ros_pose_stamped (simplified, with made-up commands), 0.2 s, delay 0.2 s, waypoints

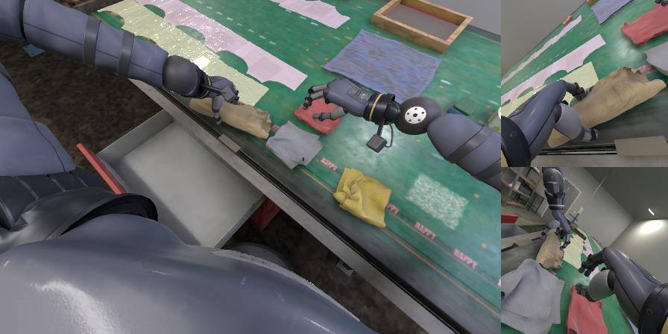R 533 17 937, 17 53 -83, 26 79 55, 21, tips 15 29 124, 23 65 125, 6 65 125, -10 40 66, -21 39 60. L 493 260 880, 3 -4 -100, -100 9 -4, 74, tips 15 -2 124, 24 -91 126, 6 -91 126, -10 -40 66, -22 -39 60. Base. Head 22 62. Camera 110 24 1347, 43 18 -88, 38 -93 0
right_pose: {position: {x: 0.5327, y: 0.0171, z: 0.9370}, orientation: {x: 0.151, y: 0.945, z: 0.285, w: 0.046}}
right_gripper: {position: 0.0207}
right_thumb: {thumb_x: 0.0151, thumb_y: 0.0288, thumb_z: 0.1240}
right_index: {index_x: 0.0234, index_y: 0.0645, index_z: 0.1252}
right_middle: {middle_x: 0.0060, middle_y: 0.0646, middle_z: 0.1248}
right_ring: {ring_x: -0.0100, ring_y: 0.0398, ring_z: 0.0661}
right_little: {little_x: -0.0214, little_y: 0.0388, little_z: 0.0598}
left_pose: {position: {x: 0.4933, y: 0.2602, z: 0.8798}, orientation: {x: 0.675, y: -0.737, z: 0.025, w: 0.001}}
left_gripper: {position: 0.0742}
left_thumb: {thumb_x: 0.0149, thumb_y: -0.0022, thumb_z: 0.1241}
left_index: {index_x: 0.0238, index_y: -0.0915, index_z: 0.1256}
left_middle: {middle_x: 0.0064, middle_y: -0.0913, middle_z: 0.1255}
left_ring: {ring_x: -0.0100, ring_y: -0.0399, ring_z: 0.0661}
left_little: {little_x: -0.0216, little_y: -0.0387, little_z: 0.0595}
base: {forward: 0.0000, left: 0.0000, turn_left: 0.000}
head: {pan: 0.386, tilt: 1.083}

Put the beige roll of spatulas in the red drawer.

right_pose: {position: {x: 0.5328, y: 0.0169, z: 0.9370}, orientation: {x: 0.151, y: 0.945, z: 0.285, w: 0.046}}
right_gripper: {position: 0.0214}
right_thumb: {thumb_x: 0.0152, thumb_y: 0.0284, thumb_z: 0.1240}
right_index: {index_x: 0.0233, index_y: 0.0646, index_z: 0.1252}
right_middle: {middle_x: 0.0059, middle_y: 0.0645, middle_z: 0.1248}
right_ring: {ring_x: -0.0100, ring_y: 0.0397, ring_z: 0.0661}
right_little: {little_x: -0.0208, little_y: 0.0389, little_z: 0.0592}
left_pose: {position: {x: 0.4929, y: 0.2599, z: 0.8666}, orientation: {x: 0.675, y: -0.737, z: 0.027, w: 0.000}}
left_gripper: {position: 0.0747}
left_thumb: {thumb_x: 0.0151, thumb_y: -0.0019, thumb_z: 0.1249}
left_index: {index_x: 0.0237, index_y: -0.0917, index_z: 0.1256}
left_middle: {middle_x: 0.0063, middle_y: -0.0918, middle_z: 0.1252}
left_ring: {ring_x: -0.0101, ring_y: -0.0399, ring_z: 0.0660}
left_little: {little_x: -0.0213, little_y: -0.0387, little_z: 0.0595}
head: {pan: 0.398, tilt: 1.083}
